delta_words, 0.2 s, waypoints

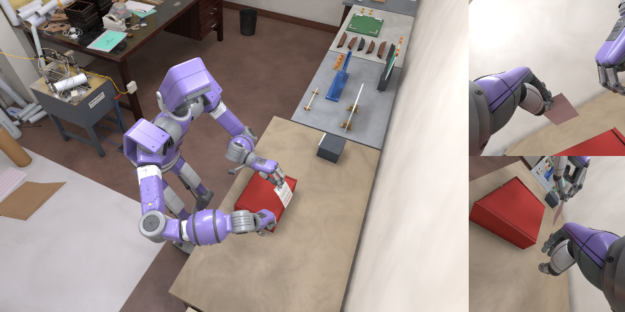R 128 1108 543, 24 96 -13, 62 -5 78, 24, tips 15 27 124, 24 66 125, 6 66 126, -10 40 66. L 188 1035 708, 62 71 -34, -62 71 33, 0, tips 15 -40 123, 23 -50 125, 7 -51 124, -10 -43 56. Base. Camera 1269, 0 77 64, 100 -1 0

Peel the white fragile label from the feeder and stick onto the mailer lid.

R right 0 close 1t500500500i500499500m500500500 L left 7 down 20 near 4 tipaway 0t501489496i498508497m499506497r500500500 B500500500
